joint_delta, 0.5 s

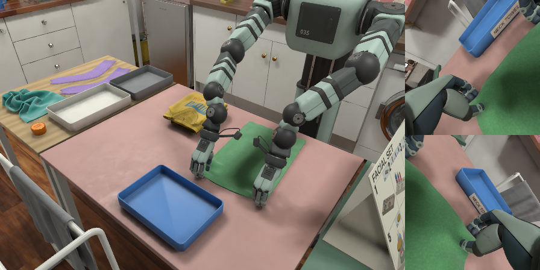R joints 61 6 116 33 35 34 -102, 666 -85 813, -5 -1 -100, 99 9 -5, 23, tips 13 22 104, 18 58 105, 3 58 105, -10 56 102. L joints 81 8 56 50 36 13 -35, 646 118 813, -5 -1 -100, -99 -9 5, 19, tips 13 -25 103, 17 -55 105, 3 -57 105, -10 -57 102. Torso joints 800. Base. Camera 1271 394 1534, -63 -51 -59, -63 78 0

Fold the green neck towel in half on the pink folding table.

R493506497512499503505477t501514497i500491498m500494499r500495500 L500502500507501504503486t501488498i500507499m500505499r500506500
